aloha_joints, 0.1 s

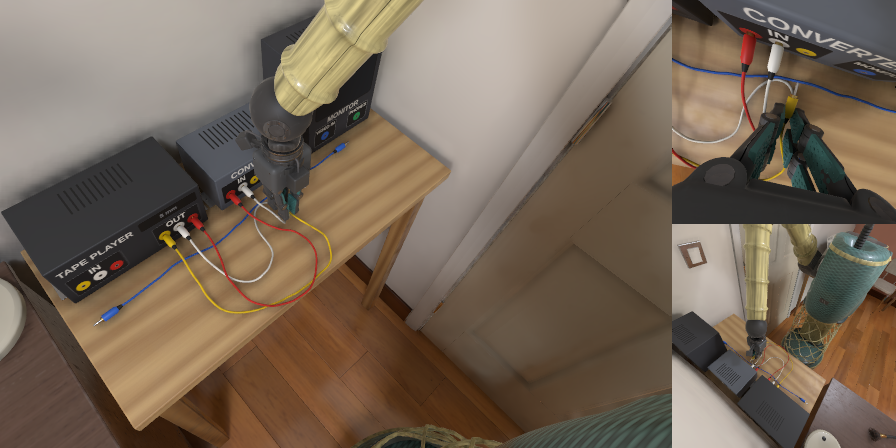R joints 137 7 18 113 -38 -30 41, 676 -121 46, 2 -1 -100, 1 -100 1, 10. Torso joints 575. Camera 326 152 679, 34 -42 -84, -68 -73 9
[2.384, 0.126, 0.309, 1.976, -0.657, -0.526, 0.721, 0.09, 0.575]

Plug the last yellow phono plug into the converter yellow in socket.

[2.367, 0.139, 0.320, 1.944, -0.652, -0.552, 0.696, 0.00, 0.575]
